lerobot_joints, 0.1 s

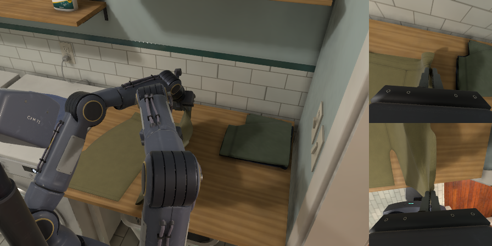R joints -51 27 -12 85 -17 86 29, 393 -16 238, 3 -13 -99, 23 -96 14, 3. L joints -13 54 -1 50 -32 51 38, 746 128 153, 54 1 -84, 24 -96 14, 8. Torso joints 479. Base. Camera -137 -404 927, 66 40 -64, 52 -86 -1
{"right_j1.pos": -51.4, "right_j2.pos": 26.6, "right_j3.pos": -12.4, "right_j4.pos": 85.0, "right_j5.pos": -16.8, "right_j6.pos": 85.9, "right_j7.pos": 29.3, "right_grip.pos": 3, "left_j1.pos": -13.0, "left_j2.pos": 53.9, "left_j3.pos": -0.6, "left_j4.pos": 49.5, "left_j5.pos": -31.5, "left_j6.pos": 50.7, "left_j7.pos": 37.6, "left_grip.pos": 8, "t1.pos": 478.6, "forward.pos": 0.0, "left.pos": 0.0, "turn_left.pos": 0.0}

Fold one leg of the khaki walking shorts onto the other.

{"right_j1.pos": -51.4, "right_j2.pos": 26.7, "right_j3.pos": -12.4, "right_j4.pos": 85.0, "right_j5.pos": -16.8, "right_j6.pos": 86.0, "right_j7.pos": 29.3, "right_grip.pos": 5, "left_j1.pos": -12.9, "left_j2.pos": 53.8, "left_j3.pos": -0.6, "left_j4.pos": 49.7, "left_j5.pos": -31.5, "left_j6.pos": 50.6, "left_j7.pos": 37.6, "left_grip.pos": 7, "t1.pos": 478.6, "forward.pos": -0.7, "left.pos": 3.2, "turn_left.pos": -0.1}
